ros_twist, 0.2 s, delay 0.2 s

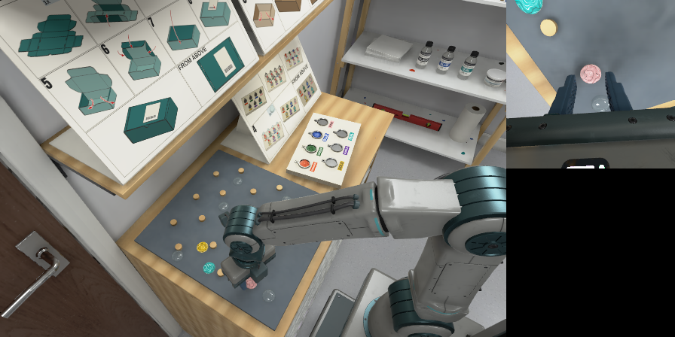R 404 148 39, 0 1 -100, -30 -95 -1, 37. Base. Camera 219 368 763, 38 -53 -76, -83 -56 -4

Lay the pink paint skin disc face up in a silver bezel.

twist: {linear: {x: 0.001, y: 0.000, z: -0.024}, angular: {x: 0.00, y: 0.00, z: 0.00}}
gripper: {position: 0.037}
cmd_vel: {linear: {x: 0.000, y: 0.000}, angular: {z: 0.00}}
